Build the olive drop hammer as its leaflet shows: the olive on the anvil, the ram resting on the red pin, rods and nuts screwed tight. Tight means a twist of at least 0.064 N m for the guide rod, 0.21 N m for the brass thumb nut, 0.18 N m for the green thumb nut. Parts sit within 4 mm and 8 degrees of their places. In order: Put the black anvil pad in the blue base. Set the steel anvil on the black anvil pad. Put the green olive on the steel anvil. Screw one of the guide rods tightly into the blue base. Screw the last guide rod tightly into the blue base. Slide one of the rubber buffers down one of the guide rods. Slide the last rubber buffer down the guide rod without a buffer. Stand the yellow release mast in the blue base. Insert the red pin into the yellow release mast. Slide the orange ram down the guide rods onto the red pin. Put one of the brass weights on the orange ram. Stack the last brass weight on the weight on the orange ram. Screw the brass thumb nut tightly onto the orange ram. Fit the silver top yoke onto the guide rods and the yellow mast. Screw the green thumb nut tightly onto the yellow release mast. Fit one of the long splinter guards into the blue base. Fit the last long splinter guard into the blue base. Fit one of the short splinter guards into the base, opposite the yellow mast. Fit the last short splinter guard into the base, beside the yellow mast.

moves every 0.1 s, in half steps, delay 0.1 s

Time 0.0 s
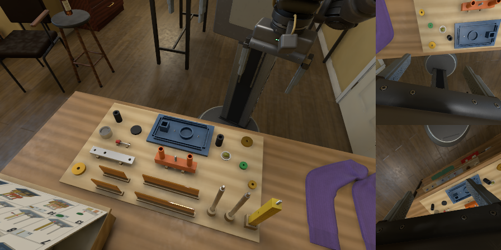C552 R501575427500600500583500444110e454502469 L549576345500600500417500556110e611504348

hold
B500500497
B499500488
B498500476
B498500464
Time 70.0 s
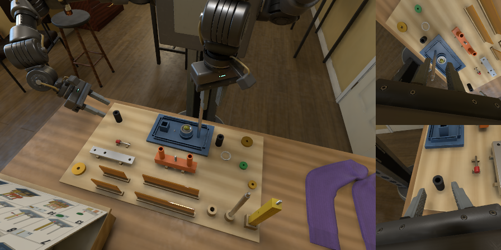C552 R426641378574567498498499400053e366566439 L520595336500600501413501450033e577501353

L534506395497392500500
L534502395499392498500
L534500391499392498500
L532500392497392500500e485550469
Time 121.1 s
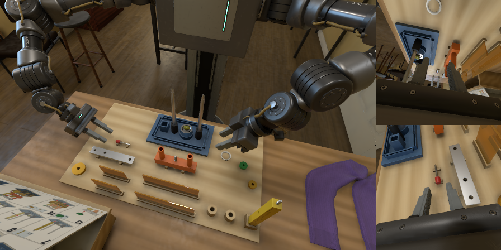C552 R431649352574564479473500404032e372574425 L530620325454587516468500405038e617538340

L554436379488496462500
L554436379488496462500
L556436381487496460500e394440499
L556434381487496460500e379460494
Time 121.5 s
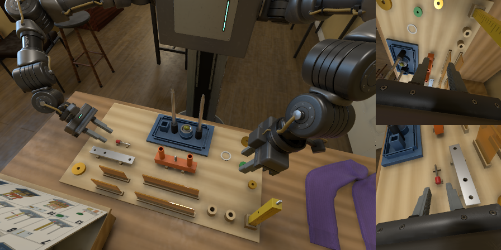C552 R431649352574564479473500404032e372574425 L540609304474596509470500405038e606527341

L552438390489496464500e371480493
L544450403491496467500
L531488432493498476500
L517530461494500485500
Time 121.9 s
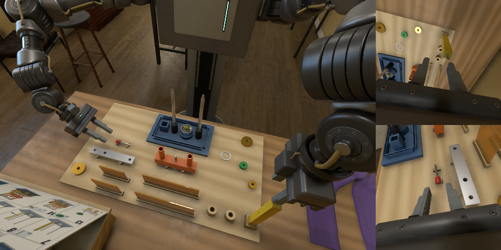C552 R431649352574564479473500404032e372574425 L549598282497600501473501404038e577522340

L509572484
L505588494
L503582498
L500562500
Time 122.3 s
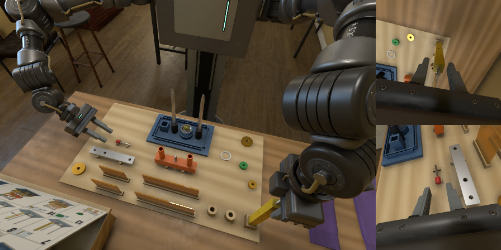C552 R431649352574564479473500404032e372574425 L551611280500600501473501404038e577528337

L498532501
L498512501
hold
hold
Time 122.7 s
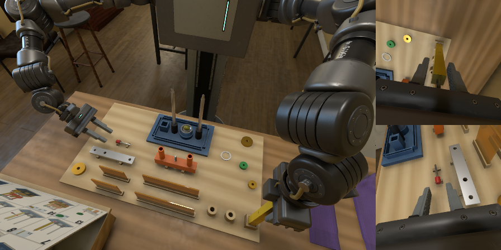C552 R431649352574564479473500404032e372574425 L550617280500600500473500404038e578533336

hold
L500500500500500500471
hold
hold
hold
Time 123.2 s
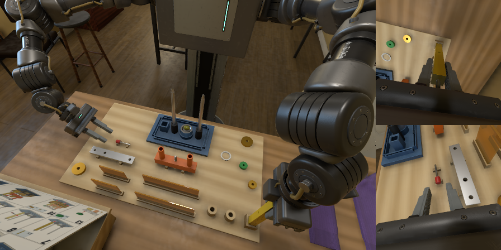C552 R431649352574564479473500404032e372574425 L550617280500600500473500404020e578533336

hold
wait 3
L500476500
L500454500
L500440500
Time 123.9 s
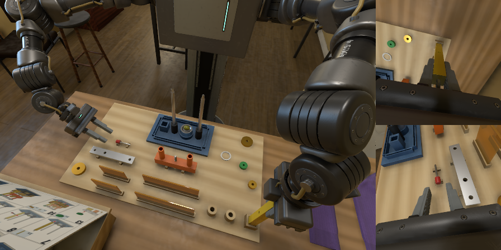C552 R431649352574564479473500404032e372574425 L550613280500600500473500404020e578531336

L500444503
L500464503
hold
hold
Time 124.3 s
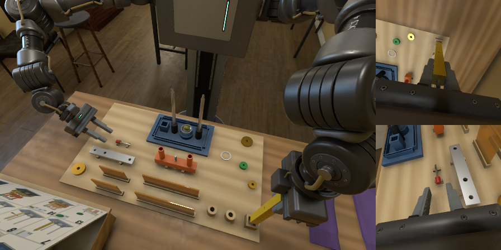C552 R431649352574564479473500404032e372574425 L550606280500600500473500404020e577527338

hold
L500498500
hold
hold
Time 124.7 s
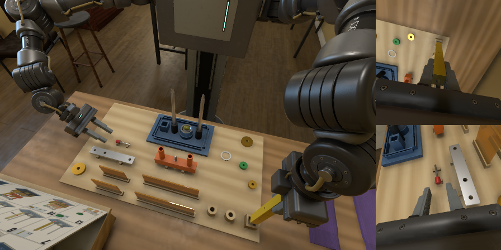C552 R431649352574564479473500404032e372574425 L550606280500600500473500404020e576527338

L480486509
L453474520
L422456538500498500500
L404448550
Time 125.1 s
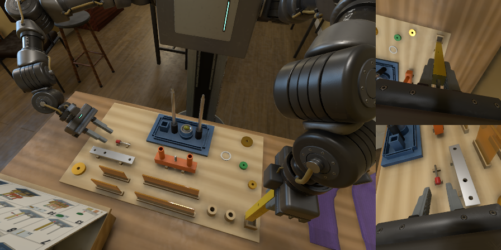C552 R431649352574564479473500404032e372574425 L543602284500600500473500404020e572524340

L392446566
L395450573
L399456586e466458531
L403462595e470458531
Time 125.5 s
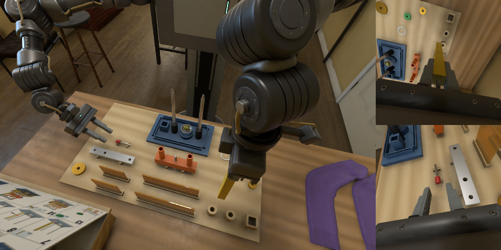C552 R431649352574564479473500404032e372574425 L522592298500600500474500404020e564516345

L407466601e471456535
L408468606e468458537
L411470606e462466536
L412472608e458472537
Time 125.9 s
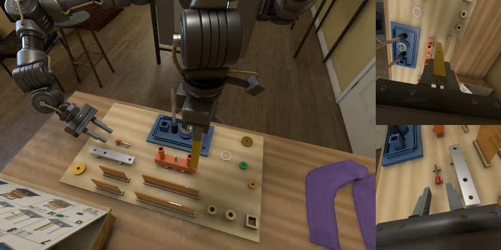C552 R431649352574564479473500404032e372574425 L506587316500600500474500404020e559510351

L416482610500502500500e457472540
L421496614e456480535
L432520616e462498519
L447542616e466516504
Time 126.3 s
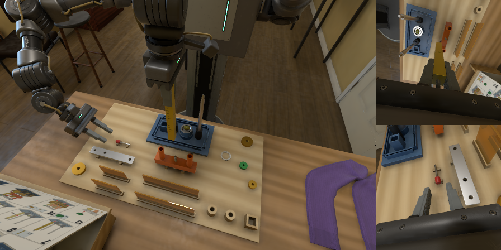C552 R431649352574564479473500404032e372574425 L488586341501600499473499404020e549505359

L462562610e469528495
L474570599e469534490
L483562578
L489544557
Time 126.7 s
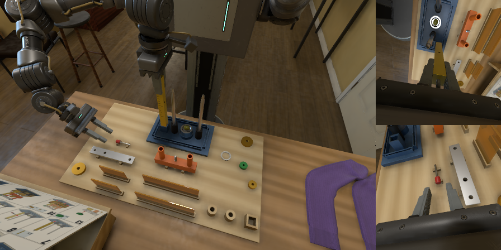C552 R431649352574564479473500404032e372574425 L483597359500600499473499404020e544509358

L496522529
hold
hold
hold
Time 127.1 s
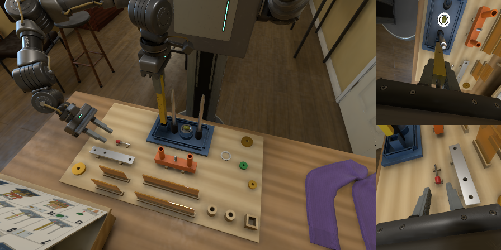C552 R431649352574564479473500404032e372574425 L482602365500600500473500404020e541513357

hold
R513510498500500500494 L500508500
R527522493 L501518502
R535528490 L501526502
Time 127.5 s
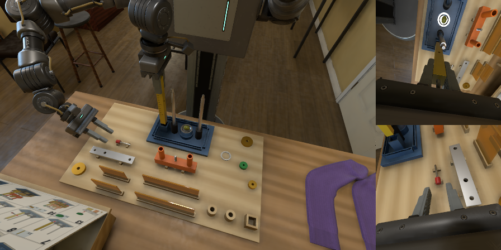C552 R433651351574564479473500404031e373576423 L482603365500600500473500404020e541514357

R532526490 L500526500
R521516495 L501534502
R509506499 L501542502
R501500502 L501536502
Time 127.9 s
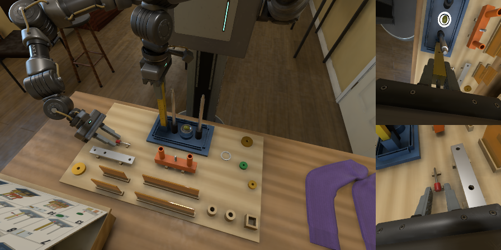C552 R438655350574564479473500404026e374578421 L482610365500600500473500404020e539518355

L500524500
L500512500
hold
hold
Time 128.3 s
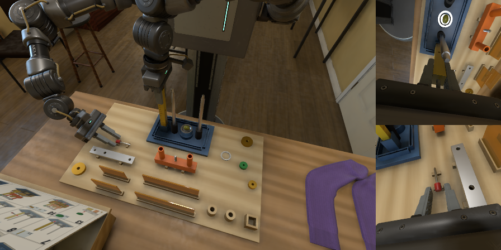C552 R438655350574564479473500404026e374578421 L482614365500600500473500404020e538520354

R500500500500500500485 L500500500500500500510
hold
hold
hold
hold
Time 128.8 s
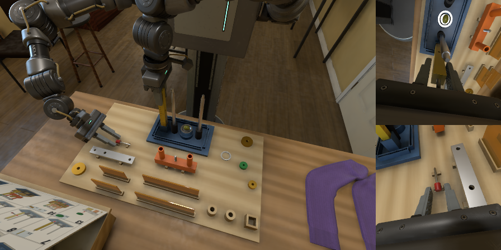C552 R438655350574564479473500404026e374578421 L482614365501600500473500404030e538521354

hold
hold
hold
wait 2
R500486500
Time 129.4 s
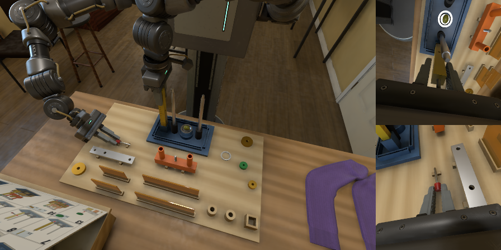C552 R438655350574564479473500404013e374578421 L482614365500600500473500404030e538521354

R500474500
R500468500
R501470502
hold
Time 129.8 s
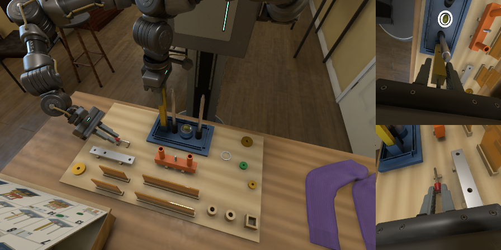C552 R438650350574564479473500404013e373576422 L482614365500600500473500404030e538521354

R500492500
hold
hold
hold
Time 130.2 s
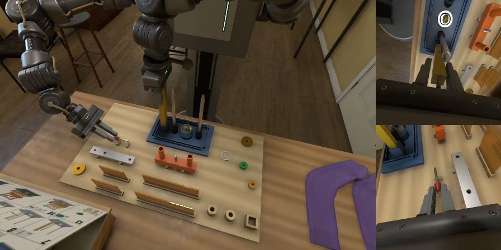C552 R438649350574564479473500404013e373575422 L482614365500600500473500404030e538521354

R519484513 L502474499500500500516
R538466530 L500446500
R562442550 L501418502
R578428563 L503408500
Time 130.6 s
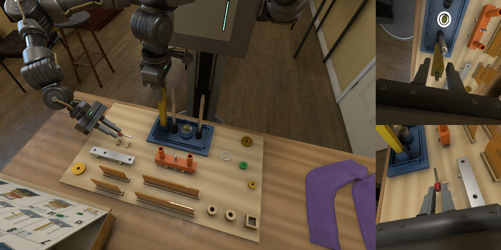C552 R444643355574564479473500404013e371573425 L482605365500600500473500404046e540515356

R587420568 L508418480
R583424566 L513442456
R568438552e496476508 L522484423500498500500
R548458537e498478501 L530526403500496500500
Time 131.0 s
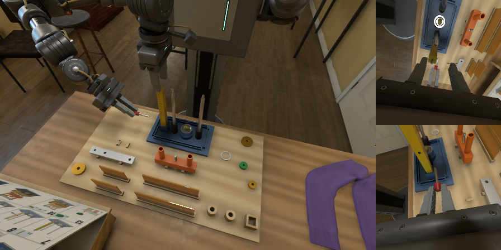C552 R460628368573565479472500404013e369569429 L484593357500600500473500404046e545508358

R525478519 L530572403500494500500
L526602418500492500500
R500498500 L519618433
L518622439500500500500
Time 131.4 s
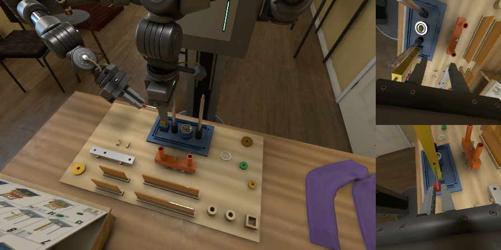C552 R463625370574564479473500404013e369567429 L489611340500600500477500403046e547520349

L516620440498504501500e493576466
L516614442498508501500
L511590456
L507564468498506501500
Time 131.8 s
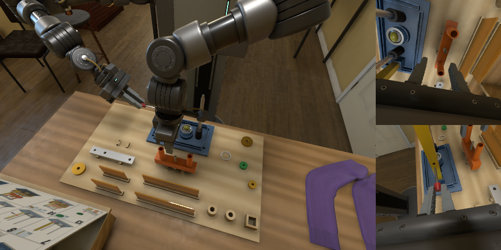C552 R463625370574564479473500404013e369567429 L492633329500600501474501404046e546535343

L503532483
hold
hold
hold
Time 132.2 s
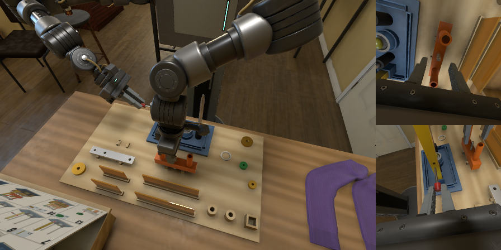C552 R463625370574564479473500404013e369567429 L492637327500600500472500404046e546538342

L500500500
R504500499 L500510500
R512500499498502501500 L498524501
R518500497500502503500 L498540501
R517500496 L500550500
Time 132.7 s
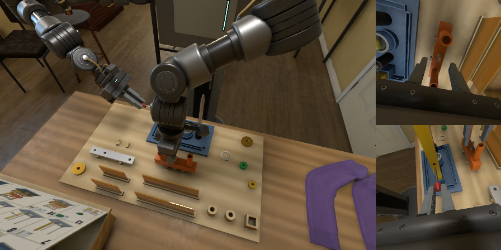C552 R464625370573564479472500404013e370567428 L492639327500600500472500404046e545539342

R517498496 L501552502
R517498496 L500546500
R521500495 L500532500
R527500493
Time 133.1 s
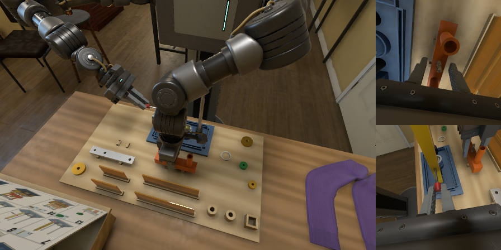C552 R468625369573565479472500404013e371567424 L492649327500600500472500404046e544548341

R535500490 L500502500500500500500
R539498490 L501500502
R533498491
R523498494
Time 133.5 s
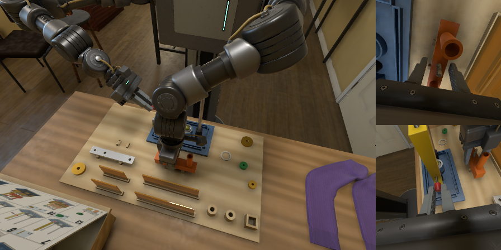C552 R475625367573565479472500404013e375568417 L492650327500600500472500404046e543548341

R510500498
hold
hold
R500500500500500500510 L500500500500500500471
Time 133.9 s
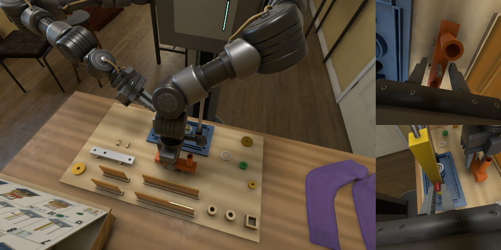C552 R477625366573565479472500404013e375569416 L492650327500600500472500404046e544548341

hold
hold
hold
hold
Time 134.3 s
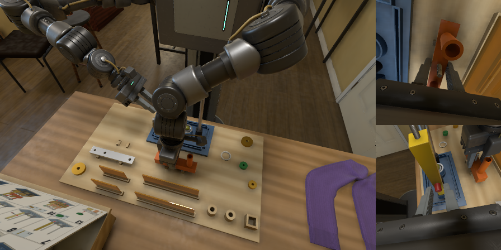C552 R477625366573565479472500404023e375569416 L492650327500600500472500404028e543548341

hold
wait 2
L500470500
L500442500
L499424498
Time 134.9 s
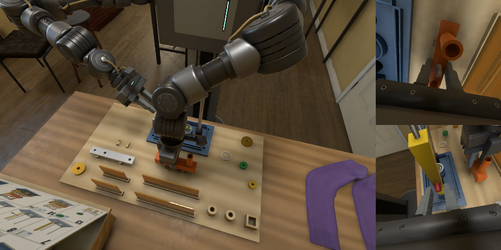C552 R477626366573565479472500404023e375569416 L492648327500600500472500404028e544544341

L501430502
L501454502
hold
hold
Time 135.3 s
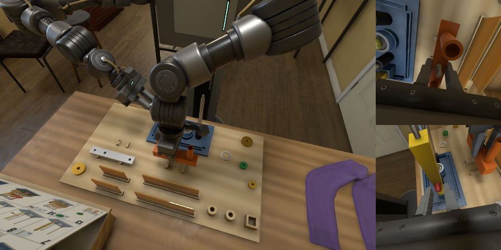C552 R477625366573565479472500404023e375569416 L492637327500600500472500404028e546538342

hold
hold
R479480508500500500537 L504476512
R455464509501502502500 L504450524
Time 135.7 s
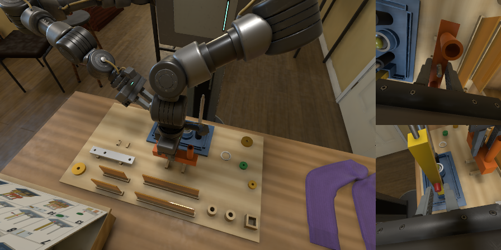C552 R477625366573565479472500404023e375568417 L492637327500600500472500404028e546537342

R427472490504508512500 L506418540500498500500
R412498464507514524500 L508398553
R396528431514520537500e513454476 L512384560
R391552410519526548500e533454443 L514382558e530412533
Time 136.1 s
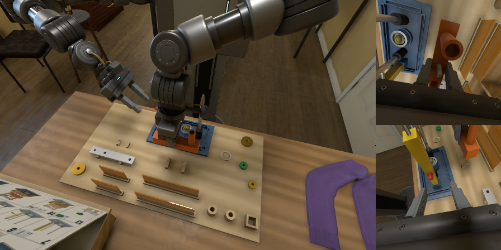C552 R461622363564573476465500406060e373560421 L493620335500600500473500404028e552524345

R387562401524530552500e549460420 L522380556e535412536
R385560402524530552500e561466409 L528382554e541416537
R385560405527530549500 L534400562e545432532
R386560407530530550500 L530424571e539446528
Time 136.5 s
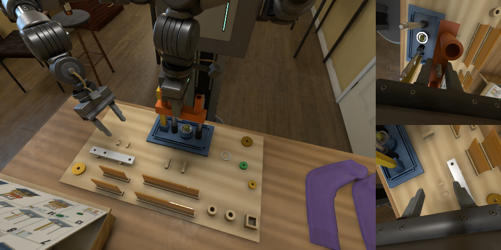C552 R439634344533592481448501414060e383554404 L498598346500600500473500404028e560508352

R391558410530530547500 L521462568e521468517
R399552419530528543500e629498388 L508494553e503490508
R414542433527522535500e629508402 L500506534
R433528447520516528500
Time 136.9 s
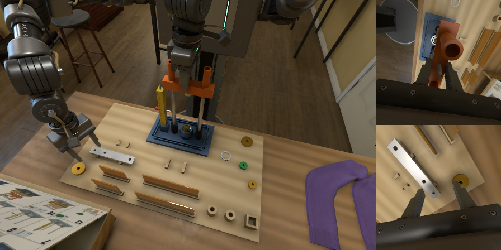C552 R417645328504600499432502426060e406554383 L501591358500600500473500404028e562504354

R463516468510510518500
R485506486
hold
hold
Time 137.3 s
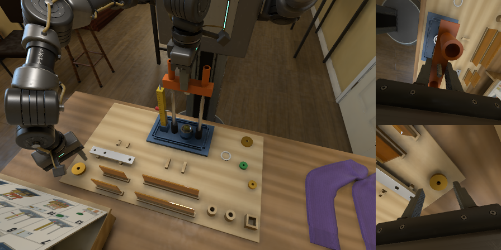C552 R411647322494600506428500431060e416557377 L501592359500600500473500404028e562504354

hold
hold
hold
R503500500
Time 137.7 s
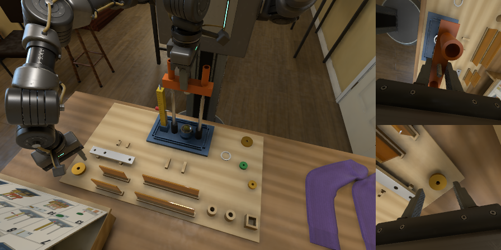C552 R410647322494600506428500431060e416557377 L501592359500600500473500404028e562504354

hold
hold
hold
L501506502500502500500
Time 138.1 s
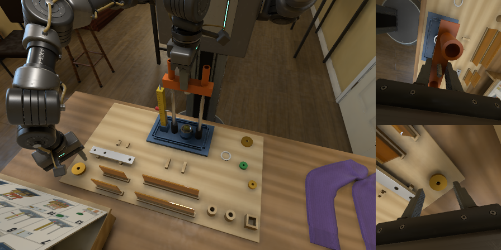C552 R411647322494600506428500431060e416557377 L501592359500600500473500404028e562504354

L500514503
L500522503
L500526500
L500526500
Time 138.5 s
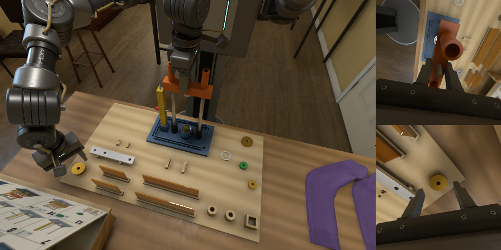C552 R411647322494600506428500431060e416557377 L501596359500600500472500404028e561507352

L501524502
L501514502
hold
hold
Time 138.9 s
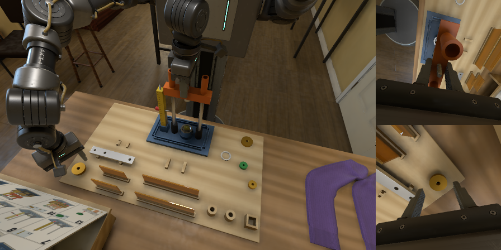C552 R411647322494600506428500431060e416557377 L501600359500600500472500404028e560509351

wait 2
L500536500
L500574500
L501598502
L500590500
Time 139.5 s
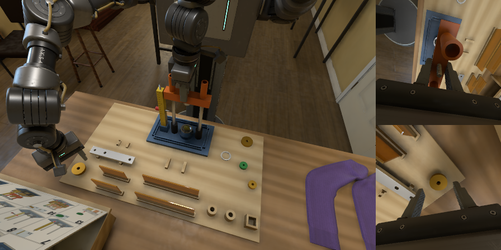C552 R411647322494600506428500431060e416557377 L501609359500600500472500404028e557517347

L500566500
L501540502
L501516502
L501504502
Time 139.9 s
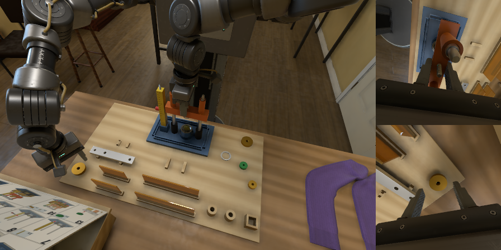C552 R411647322494600506428500431060e416557377 L501621359500600500472500404028e555524344

hold
hold
hold
L500502500500500500532
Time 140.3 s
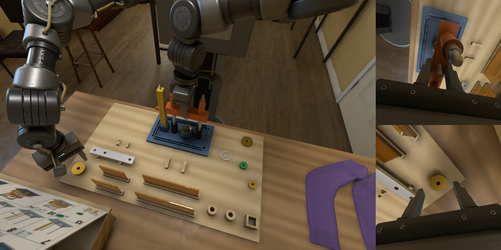C552 R411647322494600506428500431060e416557377 L501621359500600500472500404028e555524344

hold
hold
hold
hold
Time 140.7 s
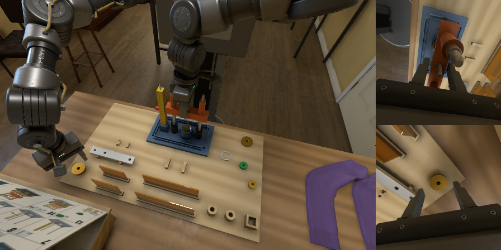C552 R411647322494600506428500431060e416557377 L501622359500600500472500404052e555524344

hold
hold
hold
L500472500e505474514
L500440500
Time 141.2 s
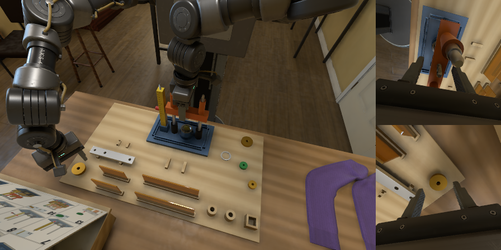C552 R411648322494600506428500431060e416557377 L501620359500600500472500404060e555523344

L501410502
L504398502500498500500
L512396499499494498500
L525410497500484497500
